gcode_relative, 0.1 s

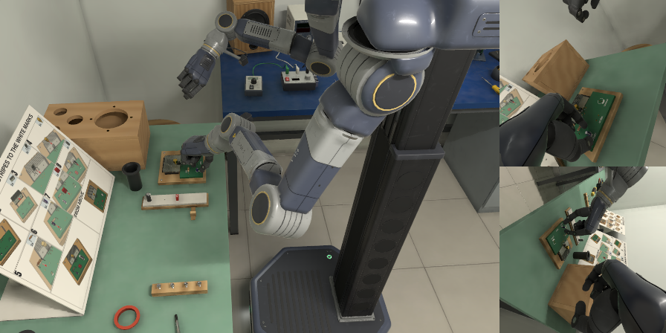R 440 -329 147, 68 -5 -73, 7 100 0, 9, tips 18 30 107, 18 64 108, 7 43 74, -10 40 66, -22 39 60. L 402 -120 38, 14 -2 -99, -82 56 -13, 5, tips 15 -32 124, 16 -61 125, 7 -42 72, -10 -40 65, -22 -39 57. Base. Camera 309 741 855, -5 -72 -69, -100 6 1

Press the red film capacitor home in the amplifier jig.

T2 G91 G1 X1.1 Y1.2 Z5.5 A1.0 B-0.6 C-1.0 S10.2
T2 M100 (middle) -0.9 -1.1 2.0
